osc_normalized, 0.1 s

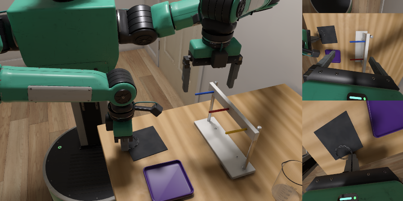R 448 150 827, 1 -1 -100, 100 -5 1, 1. L 437 378 1012, 0 0 -100, 0 100 0, 110. Camera 960 145 1403, -77 12 -63, 15 99 0

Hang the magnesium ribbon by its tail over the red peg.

[0.011, 0.043, 0.059, 0.087, 0.014, 0.000, 0.92, 0.000, 0.000, 0.000, 0.000, 0.000, 0.000, -1.00]
